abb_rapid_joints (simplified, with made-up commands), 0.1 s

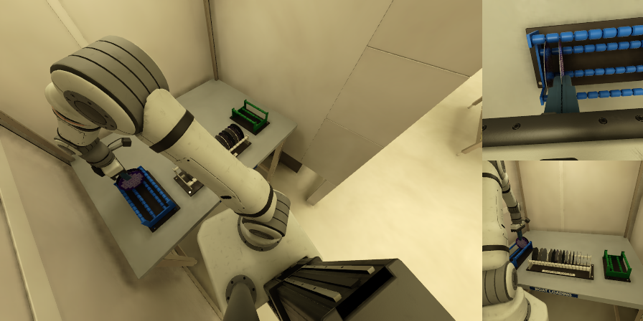R joints -44 32 99 0 49 115, 454 382 117, 0 0 -100, -94 -34 0, 0. Torso joints 484. Camera -14 118 682, 48 -25 -84, -46 -89 0
MoveAbsJ [-44.2,31.9,98.9,-0.1,49.1,114.6], v10, fine, tool0;
g_MoveTo 0.0;
Set_torso [484.3];

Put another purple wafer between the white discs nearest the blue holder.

MoveAbsJ [-44.1,30.5,98.2,0.0,51.4,114.3], v60, fine, tool0;
